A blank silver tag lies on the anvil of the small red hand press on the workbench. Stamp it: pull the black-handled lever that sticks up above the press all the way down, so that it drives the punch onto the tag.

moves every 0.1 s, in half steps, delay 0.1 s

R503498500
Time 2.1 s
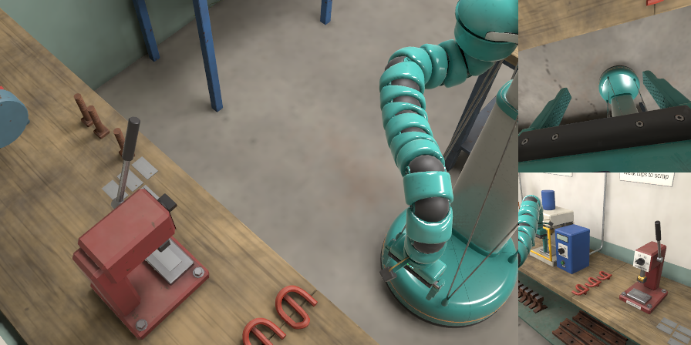C559 R573813371500600500429500570110e572756425

R486494496494502502500
R462486490487504506500
R433474487480508510500
R410464486474510512500
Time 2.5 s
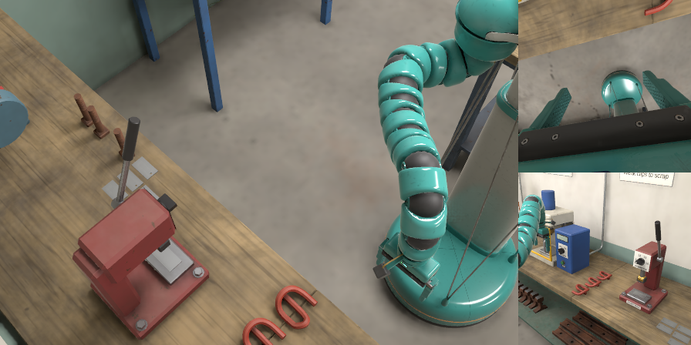C559 R567811370497600493430503572110e570756427

R397456489471512515500
R394454495469512516500
R394454500470514518500
R395454505473514518500
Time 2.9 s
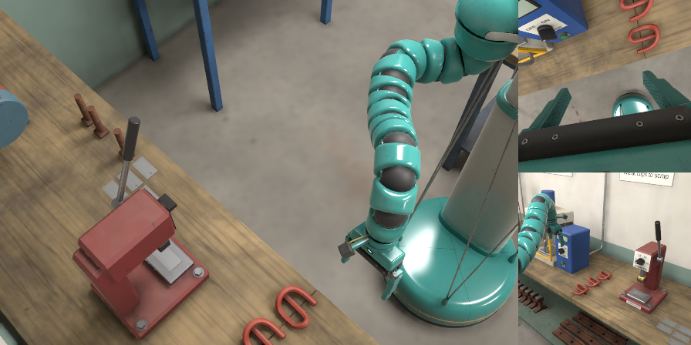C559 R544802368485595473436512576110e562756436

R394454513475514520500e485550510
R395454520475514520500e483546515
R392454523475516520500e480534523
R392452531479518521500e477520520
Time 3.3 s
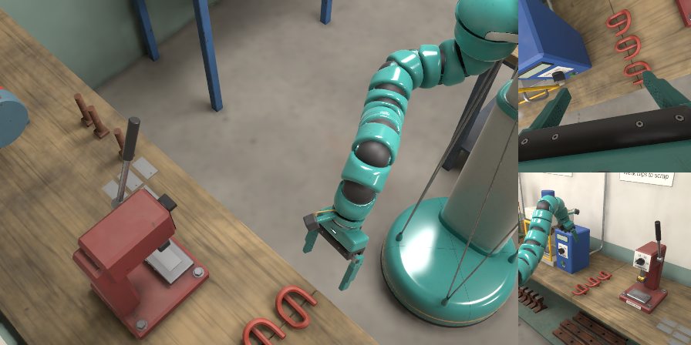C559 R520792371470586458442519580110e558765440

R400454535480516520500e484528509
R401454539480516520500e486536496
R402456543482516521500e486538491
R405460549484518522500e480528502
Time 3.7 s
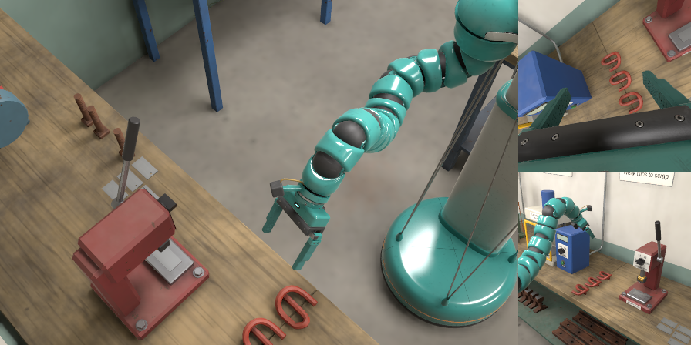C559 R498783379454574451449523583110e554771442

R406458556484518522500
R408460562486518520500
R411460565487518522500
R416458565487518522500
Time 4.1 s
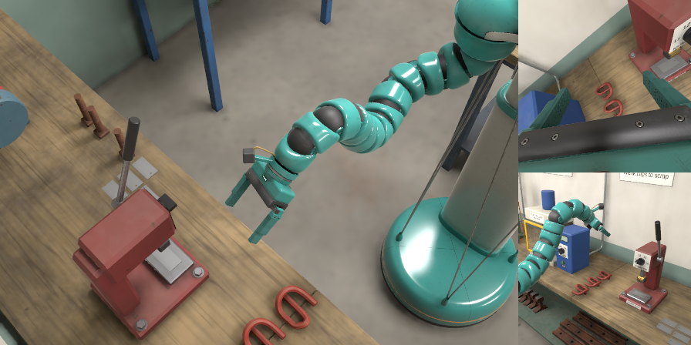C559 R477775391437560451456525586110e548775446

R419460571487518522500
R421460577489520523500
R424464583492520521500
R428466585492520521500
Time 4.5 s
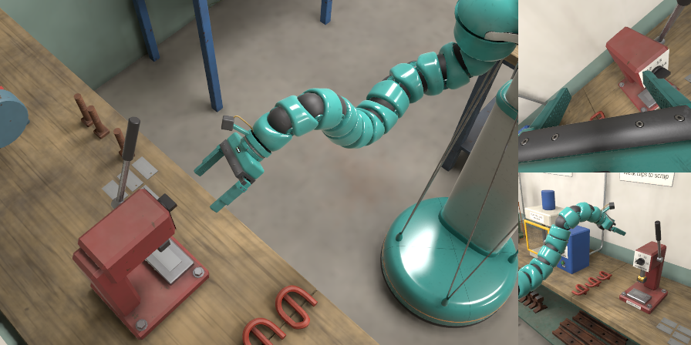C559 R459767407422545456465527590110e541778452

R430468590492520521500
R436468591493520522500
R443472587496520520500
R455476576496518517500
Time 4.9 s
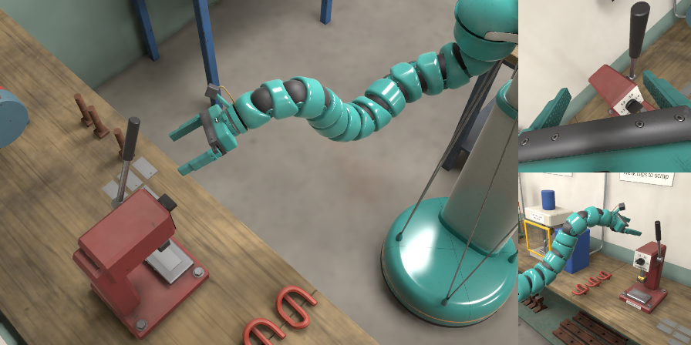C559 R443760426411531466474527593110e535782460

R468480560496514514500
R479486545498510510500
R488488529500506506500
R499492511
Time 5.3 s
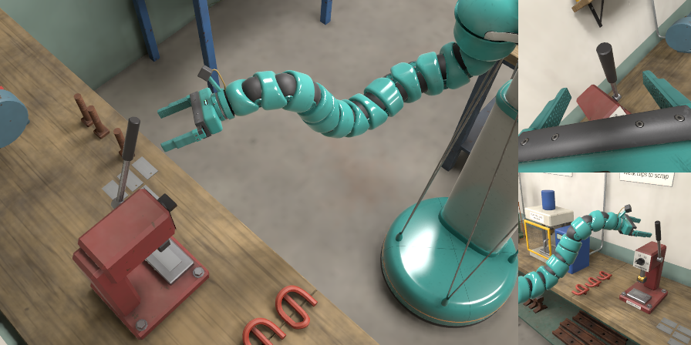C559 R436757438406523474480527594110e531784465

hold
hold
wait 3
R507496499
R507494499
